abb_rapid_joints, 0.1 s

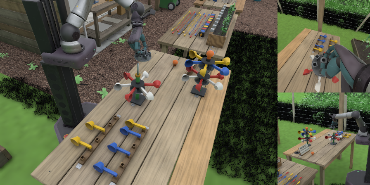R joints -65 47 -84 104 7 50 108, 529 -80 321, 44 -15 -89, -32 -95 0, 10, tips 17 29 107, 18 63 109, 7 45 63, -10 43 56, -22 41 51. Torso joints 687. Base. Camera 695 -961 827, -15 73 -66, 97 22 2
MoveAbsJ [-65.4,47.0,-83.7,103.5,6.8,50.1,107.7], vmax, fine, tool0;
g_MoveTo 10.4;
Set_thumb [17.3,28.5,106.8];
Set_index [17.9,63.0,108.7];
Set_middle [6.5,44.8,63.0];
Set_ring [-10.1,43.1,55.9];
Set_little [-21.8,41.3,50.8];
Set_torso [686.9];
Set_base [0.0,0.0,0.0];

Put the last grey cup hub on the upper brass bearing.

MoveAbsJ [-62.9,47.5,-84.2,106.7,6.9,47.4,107.7], vmax, fine, tool0;
g_MoveTo 0.0;
Set_thumb [17.1,34.9,102.8];
Set_index [19.7,52.0,103.6];
Set_middle [6.6,44.8,62.9];
Set_ring [-10.2,43.3,55.7];
Set_little [-21.4,41.3,50.7];
Set_base [0.0,-0.1,0.0];
